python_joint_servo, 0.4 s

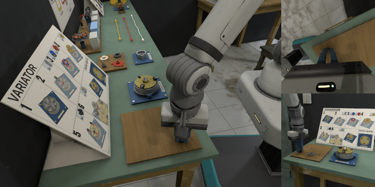R joints -31 24 114 0 42 129, 463 243 21, -1 0 -100, 99 -14 -1, 14. Torso joints 435. Camera 531 534 451, 9 -75 -66, -100 -4 -9
arm.servo_j([-0.542, 0.424, 1.992, 0.001, 0.736, 2.250])
arm.gripper.move(0.014)
torso.move(0.435)

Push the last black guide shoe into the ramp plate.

arm.servo_j([-0.535, 0.405, 1.987, 0.001, 0.758, 2.235])
arm.gripper.move(0.000)
